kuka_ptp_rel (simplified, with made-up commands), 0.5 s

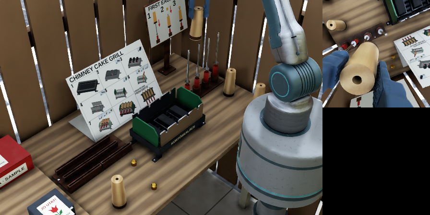R joints 39 32 85 3 62 21, 505 -377 428, 4 2 -100, 88 47 4, 43. Torso joints 318. Base. Camera -3 1202 1325, 29 -70 -65, -92 -38 0

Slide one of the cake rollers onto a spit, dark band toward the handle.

PTP_REL {A1 0.98, A2 -0.65, A3 3.83, A4 0.39, A5 -3.40, A6 0.59}
GRIP(34.3)
